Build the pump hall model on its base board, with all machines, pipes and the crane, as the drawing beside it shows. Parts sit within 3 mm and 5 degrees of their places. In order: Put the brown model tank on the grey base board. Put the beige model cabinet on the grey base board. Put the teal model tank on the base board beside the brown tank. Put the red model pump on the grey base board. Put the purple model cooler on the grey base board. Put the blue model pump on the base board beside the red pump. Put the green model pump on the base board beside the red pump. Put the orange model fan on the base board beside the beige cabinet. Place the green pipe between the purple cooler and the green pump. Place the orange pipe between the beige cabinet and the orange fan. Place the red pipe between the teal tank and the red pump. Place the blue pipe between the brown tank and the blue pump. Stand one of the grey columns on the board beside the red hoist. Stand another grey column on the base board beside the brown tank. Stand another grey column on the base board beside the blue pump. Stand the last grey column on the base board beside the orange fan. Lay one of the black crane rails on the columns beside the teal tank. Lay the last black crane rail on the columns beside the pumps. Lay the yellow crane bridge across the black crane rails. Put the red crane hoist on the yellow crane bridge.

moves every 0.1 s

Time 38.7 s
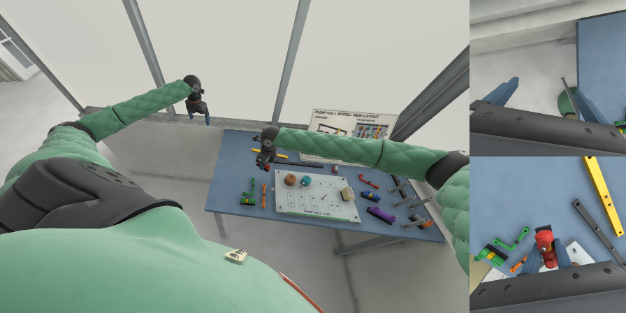C552 R540669363500600501567499575027e645585298 L449650431500600500587500450110e356600344

R545492460499534500500
R543492462500534500500
R544493461500534500500
R543493461499533500500
R546494460499532500500e532501450
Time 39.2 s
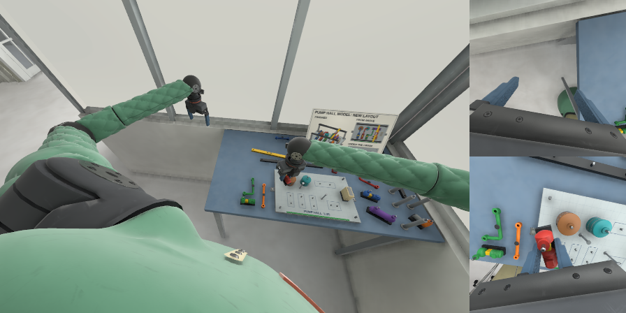C552 R563665343500600500597500522027e666586273 L449650431500600500587500450110e356600344

R545498461500528500500e529499450
R543512462500521500500e524503451
R537526466500514500500
R524532479500507500500
R510530491
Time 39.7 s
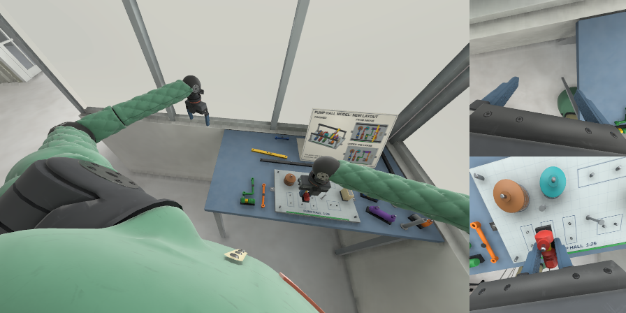C552 R582674327500600500599500489027e677589250 L448650432500600500587500450110e356600345

R502523498500501499500
R500515499
R500508498500500500500
R501503498
hold
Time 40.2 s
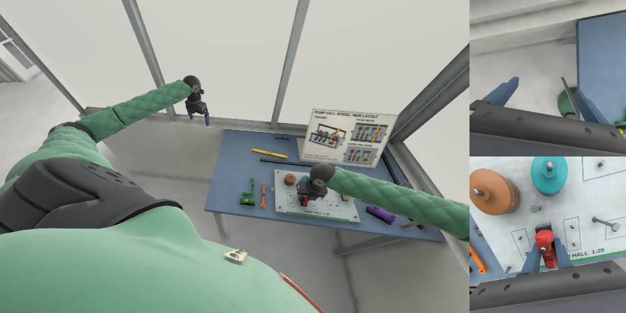C552 R583682327500600500599500488027e677593249 L448650432500600500587500450110e356600345

hold
hold
hold
R500499499
R500499499
R500500499
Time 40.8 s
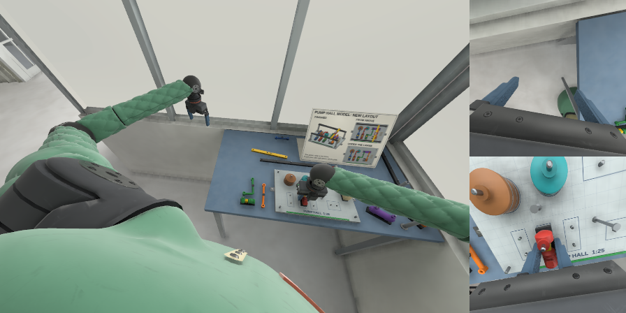C552 R583682327500600500599500488027e676593249 L448650432500600500587500450110e356600345

hold
R500499499
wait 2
R500499499
R499501498
R499502497
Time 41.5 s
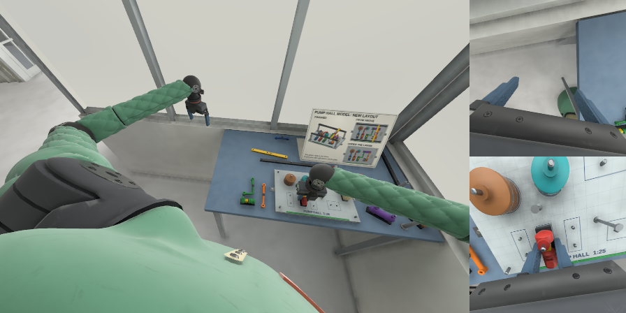C552 R582683327500600500599500488027e676593249 L448650432500600500587500450110e356600345

R500503497
R500503498
R500503499
R500503499
R500503499
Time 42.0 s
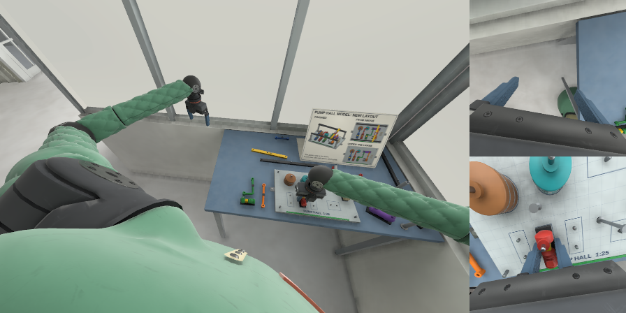C552 R582685326500600500599500488027e676595249 L448650432500600500587500450110e356600345

hold
R500500499
hold
hold
R500499499
hold
hold
R500499499500500500500
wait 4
R500499499500500500515
R500499499500500500511
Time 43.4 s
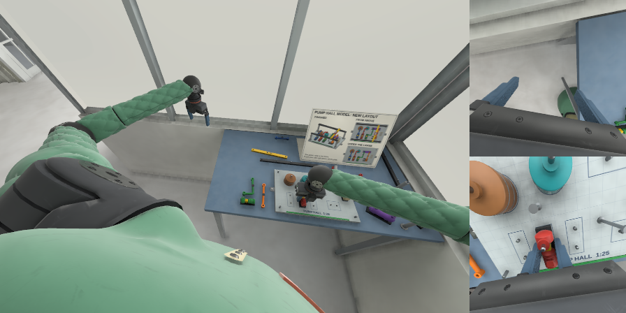C552 R582685327501600499599499488027e676595249 L448650432500600500587500450110e356600345

hold
hold
hold
hold
R501496498
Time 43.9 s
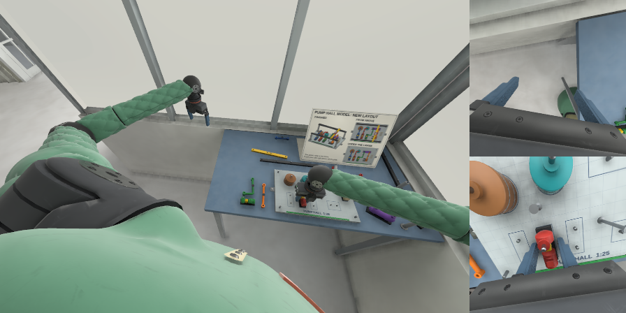C552 R582685327500600499599499488038e676595249 L448650432500600500587500450110e356600345

R500488498
R502476499501500501500
R509459498501498501500
R520449495500495500500e514469488
R536456492500490500500e517464478
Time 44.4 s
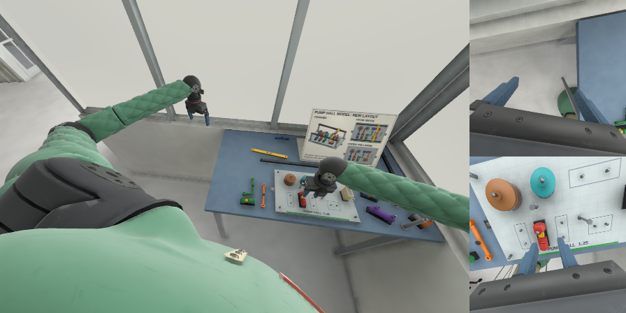C552 R588667326500600500600500493038e680587245 L448650432500600500587500450110e356600345

R552470489500484500503
R561488486500480500500
R562499486500477500505
R562504487500475500500
R560505488500474500500e508486464
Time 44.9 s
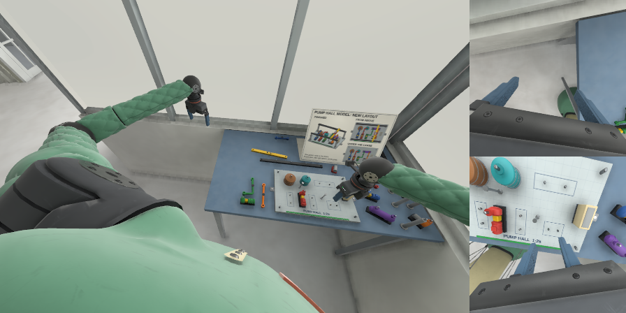C552 R618664320499600500595501531043e688575222 L448650432500600500587500450110e355600345

R559506488500474500500e506486468
R561506487500474499500e505488468
R562505486500475499500e503491471
R562505486500476500504e502492474
R562505487500478500500e501494477
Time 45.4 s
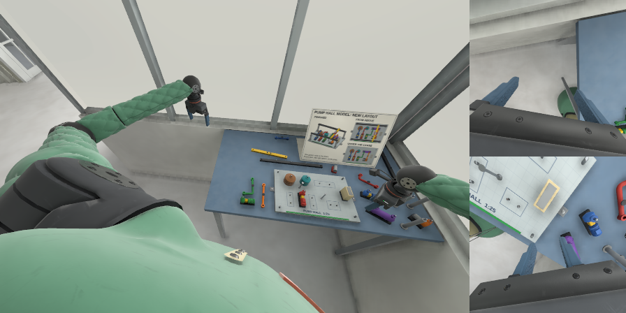C552 R650667314499600500572501570047e691568204 L448650432500600500587500450110e355600345

R559505488501482500500e500496482
R546505490501489500497
R534504492500494499500
R519505495
R510505497
